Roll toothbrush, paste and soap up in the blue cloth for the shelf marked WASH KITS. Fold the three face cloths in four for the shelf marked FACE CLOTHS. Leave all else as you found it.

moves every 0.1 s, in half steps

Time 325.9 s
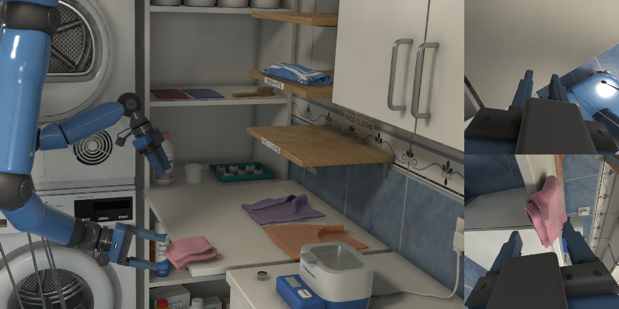C514 R464667634596525510525403502071e390602567 L456637723547588497463516409029e358607695

R522510503
R529508503499500497500
R533506502
R536502505501500498500
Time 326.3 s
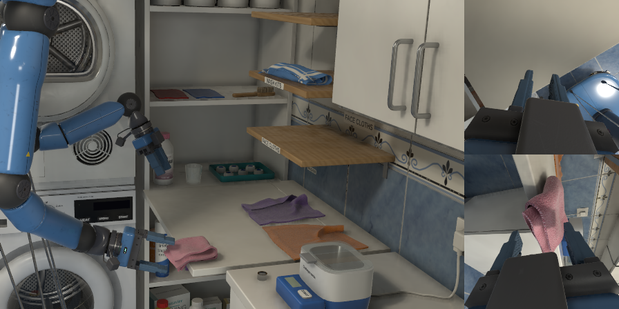C514 R471668634597523510523403502071e387603573 L456637723547588497463516409029e358607695

R534502505501500498500
R529502503501500498500
R520500502
hold
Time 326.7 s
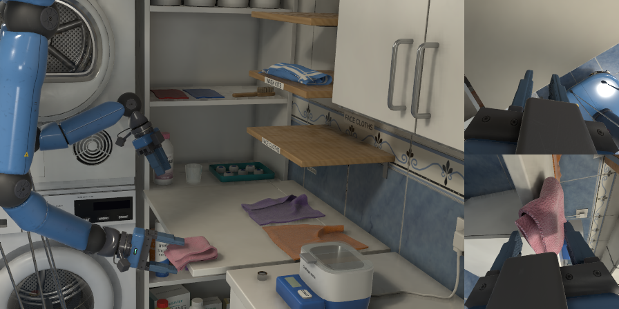C514 R476668635597522510522402502071e386604577 L456637724547588497463516409029e358607695

R502498501
hold
R500500500
R500500500500500500488
R500498500
